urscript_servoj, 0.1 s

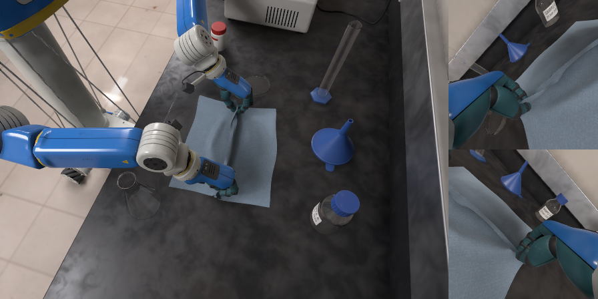R joints 39 33 -28 71 39 -56 10, 709 -221 21, 2 1 -100, 97 24 2, 0, tips 16 44 122, 21 56 124, 4 56 123. L joints 56 21 -62 77 21 -78 79, 653 16 21, 2 1 -100, -97 -24 -2, 0, tips 16 -42 122, 20 -57 124, 5 -56 124. Torso joints 722. Camera 813 -440 658, -19 44 -88, 91 41 1
servoj([0.6762, 0.5812, -0.4887, 1.2431, 0.6888, -0.9830, 0.1739]) # right
rq_move(255) # right
set_thumb([0.016, 0.044, 0.122]) # right
set_index([0.021, 0.056, 0.124]) # right
set_middle([0.004, 0.056, 0.123]) # right
servoj([0.9714, 0.3748, -1.0878, 1.3422, 0.3684, -1.3610, 1.3824]) # left
rq_move(255) # left
set_thumb([0.016, -0.042, 0.122]) # left
set_index([0.020, -0.057, 0.124]) # left
set_middle([0.005, -0.056, 0.124]) # left
set_torso([0.722])

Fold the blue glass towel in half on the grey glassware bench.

servoj([0.6848, 0.5909, -0.4822, 1.2651, 0.6937, -1.0092, 0.1820]) # right
set_thumb([0.017, 0.056, 0.117]) # right
set_index([0.020, 0.045, 0.120]) # right
set_middle([0.004, 0.055, 0.123]) # right
servoj([0.9821, 0.3823, -1.0743, 1.3638, 0.3799, -1.3861, 1.3743]) # left
set_thumb([0.017, -0.054, 0.117]) # left
set_index([0.020, -0.047, 0.121]) # left
set_middle([0.004, -0.054, 0.122]) # left
